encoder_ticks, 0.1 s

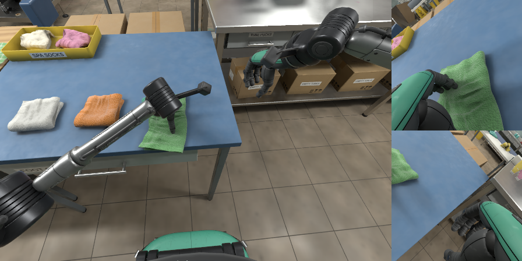R joints 80 69 -74 118 65 -60 33, 512 -207 921, 0 0 -100, 94 35 0, 32, tips 15 23 124, 21 70 125, 4 70 125, -13 70 121, -28 72 109. L joints 45 22 -56 108 6 -98 72, 506 53 819, 2 0 -100, -95 -31 -2, 95, tips 16 8 123, 21 -98 126, 3 -107 125, -13 -107 122, -28 -104 102. Torso joints 226. Base. Head -5 47. Camera 140 -7 1265, 57 -5 -82, -8 -100 1
2954,2829,1208,3391,2782,1367,2418,32,15,23,124,21,70,125,4,70,125,-13,70,121,-28,72,109,2562,2300,1414,3275,2122,933,2867,95,16,8,123,21,-98,126,3,-107,125,-13,-107,122,-28,-104,102,226,0,0,2048,1996,2583

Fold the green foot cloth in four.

2954,2829,1208,3390,2782,1367,2418,32,15,23,124,21,70,125,4,70,125,-13,70,122,-28,72,109,2551,2304,1411,3290,2118,922,2875,95,17,7,123,21,-96,127,3,-106,126,-13,-107,122,-28,-105,102,226,0,0,2048,1996,2583
